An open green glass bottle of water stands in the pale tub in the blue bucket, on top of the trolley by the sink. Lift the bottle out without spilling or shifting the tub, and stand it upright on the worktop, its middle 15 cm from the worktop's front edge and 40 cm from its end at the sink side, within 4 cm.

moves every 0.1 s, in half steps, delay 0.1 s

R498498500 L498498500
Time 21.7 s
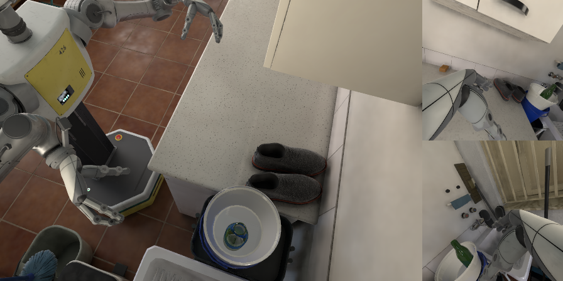C562 R446655299585553497499496400104t509490633i525612635m507613635r489613631e353637258 L491662441493559419400501510104t509510633i525388635m507387635r489387631e440699533

R510498497500500502500t501503501i500497501m500496500r500496500 L497498506500498500500
R529498489502500504500t501507501i500493501m500493500r500493500 L499498514500496500500
R556498481501500508500t502510500i500490500m500490500r500490500 L500498524500494500500
R577498473501498512500t502511500i500490499m500489500r500490500 L501498532500492500500
R593498466501498516500t501508499i500492499m500495500r500495500 L500500540500490500500
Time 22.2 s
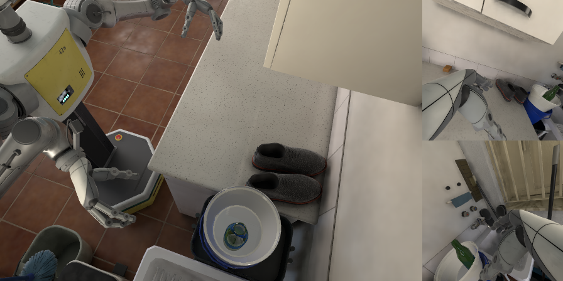C562 R457655295581558498500497400085t510501634i525601635m506602635r489603631e361640259 L491662445496558419400501505104t509510633i525388635m507387635r489387631e437699535

R604496463501498516500t500503500i500497500m500495500r500495500 L500500544500488500500
R608498462503500516500t500501500i500498500m500499500 L500498546500488500500
R608498462503500516500t500506501i500496501m500496500r500497500 L502498546500488500500
R610502462500498518500t500501500i500499500m500498500 L502498546500488500500
R610506464500498518500 L500498544500488500500
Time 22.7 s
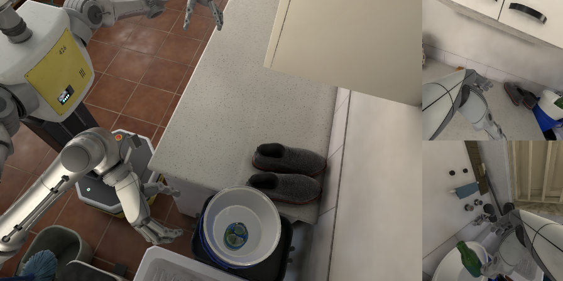C562 R485656285570571500502499400073t511507634i525595636m506597635r489598631e381644263 L493662457505558419400501494104t509510633i525388635m507387635r489387631e429700540

R601516471501500514500 L500498542500488500500e479508508
R586526478501500512500 L500500540500490500500e484508505
R566530484499500510500 L499498532500492500500
R545532492499500508500 L498498524502494500500
R524520496 L497498514
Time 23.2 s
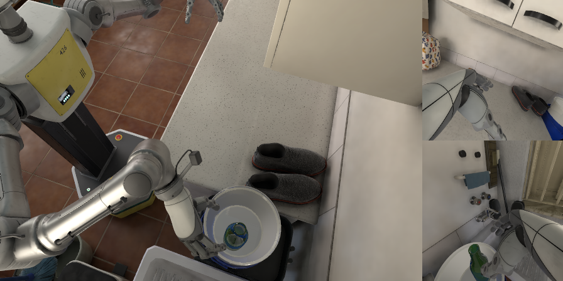C562 R506663280560580502503500400076t511505634i525597635m506597635r489597631e398646270 L494662467512558420401501486104t509510633i525388635m507387635r489387631e424701542

R508508499500500500500
hold
hold
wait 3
R494498497 L496496498
hold
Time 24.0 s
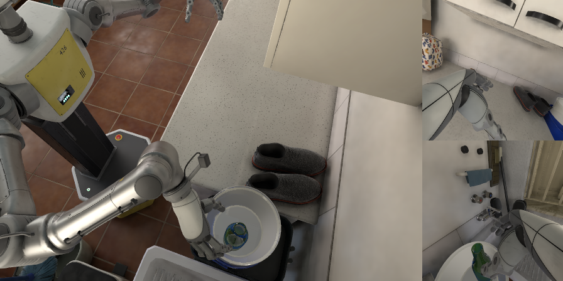C562 R507664280560580502503500400076t511505634i525597635m506597635r489597631e399647271 L494662467512559420401501486104t509510633i525388635m507387635r489387631e424701542

hold
hold
R500502500
R514520499t501504500i500496500m500496500r500496500
R530542501t501507500i500493500m500493500r500493500
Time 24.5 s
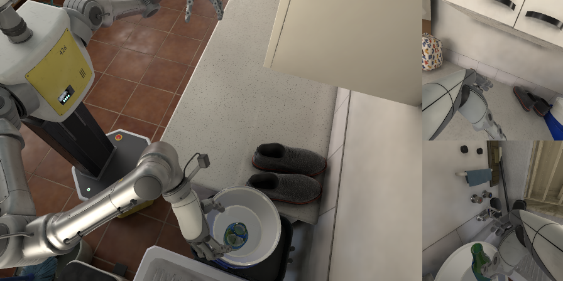C562 R508666280560580502503500400074t511506634i525596635m506596635r489597631e399648271 L494662467512559420401501486104t509510633i525388635m507387635r489387631e424701542

R538554499t502510500i500490500m500490500r500491500
R536554499t502510500i500495500m500495500r500490500
R528544501t501504500i500495500m500495500r500495500
R518528500t500503500i500495500m500495500r500495500
R506510499t500499500i500499500m500499500
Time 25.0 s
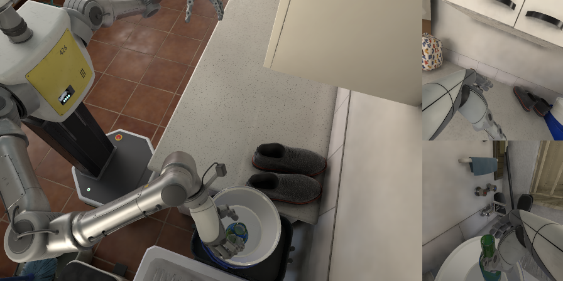C562 R517678280560580502503500400053t513516634i525585635m506585635r489585631e405653275 L494662467512559420401501486104t509510633i525388635m507387635r489387631e424701542

Rt500507500i500496500m500498500r500498500
R496498500t500500501i500499500m500498500
Rt500503500i500496500m500496500r500498500
Rt501504500i500495500m500495500r500495500
Rm500495500r500495500
